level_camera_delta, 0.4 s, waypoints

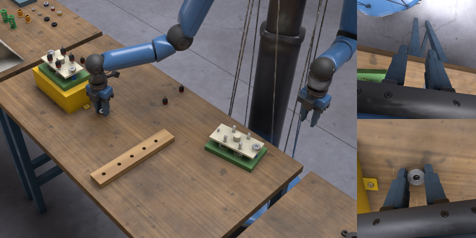R -297 1200 1334, 0 100 -1, 86 0 -51, 27. L 456 1096 1171, 0 100 0, 72 0 -69, 30. Base. Camera 1215, 0 68 73, 100 0 0

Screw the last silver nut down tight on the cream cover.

R520470490500502500473 L500501500 B500500500
